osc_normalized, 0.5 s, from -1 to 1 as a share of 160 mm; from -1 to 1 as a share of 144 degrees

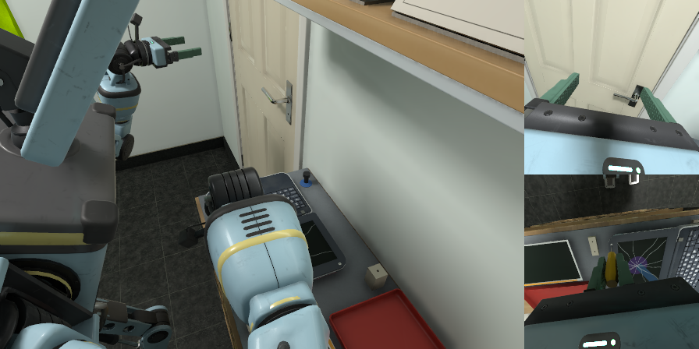R 360 -150 136, 0 2 -100, -11 99 2, 19. L 409 506 355, 97 24 -7, 24 -97 -3, 110. Base. Camera 290 -484 663, 24 72 -65, 94 -35 -3

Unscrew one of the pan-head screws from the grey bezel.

[0.000, -0.005, 0.035, -0.001, -0.004, 0.287, 0.99, 0.000, 0.000, 0.000, 0.000, 0.000, 0.000, -1.00, 0.000, 0.000, 0.000]
